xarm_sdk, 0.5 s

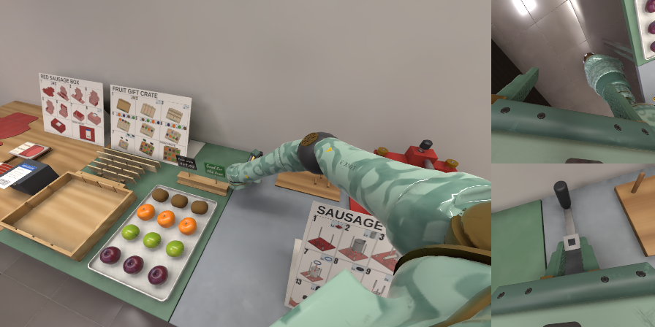R 608 -361 17, 49 -59 -65, -77 -64 0, 23. L 301 443 342, 1 0 -100, 0 -100 0, 110. Base. Camera 116 -41 627, 63 -36 -69, -49 -87 0
right.set_servo_cartesian([607.6, -361.0, 17.1, 179.7, -49.6, -50.1])
right.set_gripper_position(181)
left.set_servo_cartesian([300.8, 442.7, 342.3, 179.8, -0.3, 0.0])
left.set_gripper_position(850)
base.move(0.0, 0.0, 0.0)

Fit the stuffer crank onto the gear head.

right.set_servo_cartesian([607.4, -361.1, 38.9, 179.8, -49.0, -48.3])
right.set_gripper_position(0)
left.set_servo_cartesian([300.9, 442.7, 342.3, 179.8, -0.3, 0.0])
